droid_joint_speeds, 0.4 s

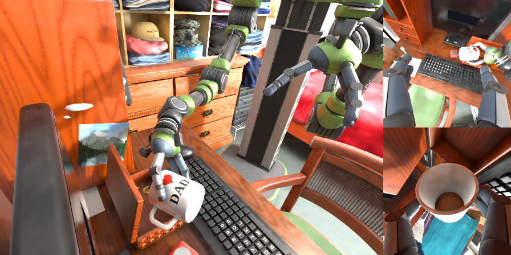R joints -12 50 48 63 -22 148, 886 61 123, 47 66 -59, -78 -1 -63, 77, tips 0 -46 145, 12 48 147, -12 49 147. L joints 12 46 114 55 -107 98, 697 231 352, 78 -5 -62, -6 -100 0, 126, tips 0 75 145, 12 -74 147, -12 -74 147. Torso joints 435. Camera 1116 263 510, -68 -48 -56, -62 79 7

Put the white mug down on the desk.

[-0.12, 0.04, 0.19, -0.75, -0.30, 0.09, 0.51, 0.000, 0.000, 0.000, 0.000, 0.000, 0.000, 0.000, 0.000, 0.000, 0.00, 0.00, 0.00, 0.00, 0.00, 0.00, 0.00, 0.000, 0.000, 0.000, 0.000, 0.000, 0.000, 0.000, 0.000, 0.000, 0.000]
